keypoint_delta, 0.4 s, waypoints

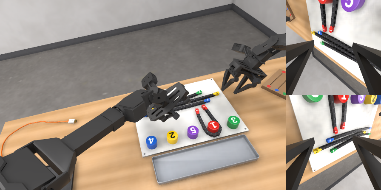R 252 525 487, -55 83 -9, -81 -56 -20, 66. L 63 528 423, 52 76 39, -76 62 -20, 66. Camera 635, -10 72 68, 99 13 0

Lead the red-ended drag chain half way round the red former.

R502498499498498498505503500 L497499498500501499500501499
